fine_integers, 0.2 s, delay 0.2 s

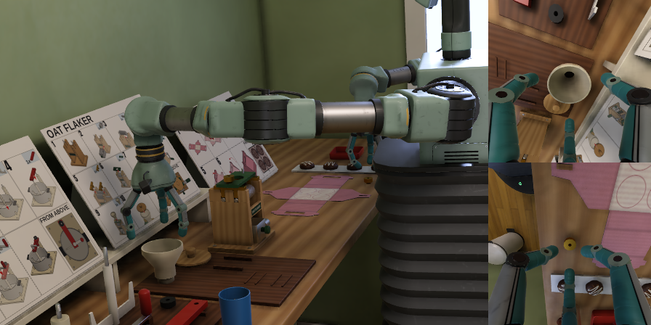R 285 -462 63, 0 0 -100, 82 -57 0, 41, tips 0 -29 147, 25 15 147, -25 14 146. L 644 303 134, 0 0 -100, 76 65 0, 106, tips 0 62 147, 53 -31 147, -52 -30 147. Base. Camera 17 1798 670, 27 -93 -25, -96 -25 -9
28454,-46225,6292,27774,14617,-30,4138,0,-2869,14673,2462,1457,14684,-2502,1419,14637,64408,30314,13429,13128,28528,-23,10619,0,6185,14722,5280,-3062,14706,-5235,-3013,14679,0,0,0

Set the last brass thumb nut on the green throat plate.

28515,-45959,6324,27775,14617,-28,4177,0,-2867,14666,2488,1482,14694,-2548,1403,14705,64408,30310,13428,13127,28523,-44,10648,0,6165,14725,5308,-3092,14702,-5275,-3022,14676,2,6,1
